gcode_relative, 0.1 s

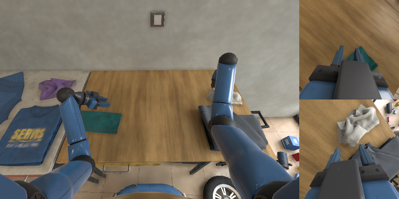R 673 -425 937, 15 -26 -95, -57 -81 13, 60. L 583 255 900, 38 -55 -74, -82 -57 0, 35. Base. Head 0 52. Camera 106 0 1532, 62 0 -79, 0 -100 0

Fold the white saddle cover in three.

T1 G91 G1 X-0.9 Y-4.7 Z-5.5 A1.0 B0.0 C2.5 S67.0
